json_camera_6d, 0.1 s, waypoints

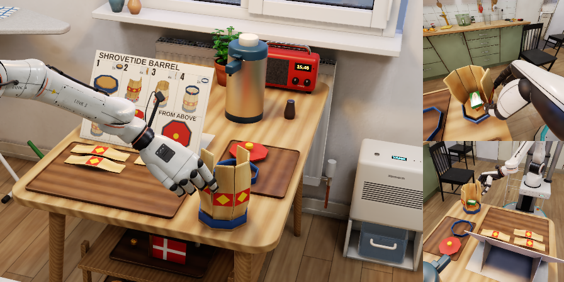R -22 108 1671, 42 53 74, 66 37 -65, 32, tips 21 30 176, 21 102 178, 9 64 89, -14 61 79, -31 59 72. Base. Camera 1772, 4 -88 -47
{"arm": {"position": [-0.022, 0.108, 1.671], "rotation": [0.616, -0.763, 0.196, 0.665, 0.371, -0.649], "gripper": 0.032, "thumb": [0.021, 0.030, 0.176], "index": [0.021, 0.102, 0.178], "middle": [0.009, 0.064, 0.089], "ring": [-0.014, 0.061, 0.079], "little": [-0.031, 0.059, 0.072]}, "base": [0.000, 0.000, 0.000]}

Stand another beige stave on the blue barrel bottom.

{"arm": {"position": [-0.019, 0.108, 1.672], "rotation": [0.622, -0.758, 0.196, 0.662, 0.375, -0.649], "gripper": 0.017, "thumb": [0.023, 0.044, 0.175], "index": [0.023, 0.089, 0.175], "middle": [0.009, 0.063, 0.089], "ring": [-0.014, 0.061, 0.079], "little": [-0.030, 0.059, 0.073]}, "base": [0.000, 0.001, 0.000]}
